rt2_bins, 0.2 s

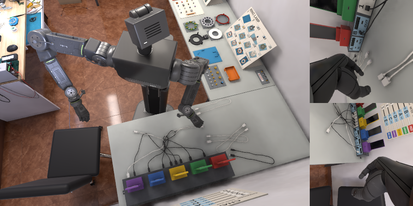R 336 -341 1039, 39 -18 -90, 42 91 1, 15, tips 13 20 105, 13 59 105, 6 37 62, -8 34 55, -18 33 50. L 118 388 867, -36 47 -81, -79 -62 0, 16, tips 12 -19 104, 12 -59 105, 5 -36 63, -8 -34 55, -18 -33 50. Base. Camera 537 181 2103, -36 -11 -93, -26 97 -1

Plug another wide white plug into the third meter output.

0 128 128 128 128 128 128 206 128 128 128 128 128 128 128 128 128 128 128 128 128 128 128 125 132 111 139 137 112 206 128 128 128 128 128 128 128 128 128 128 128 128 128 128 128 128 128 128
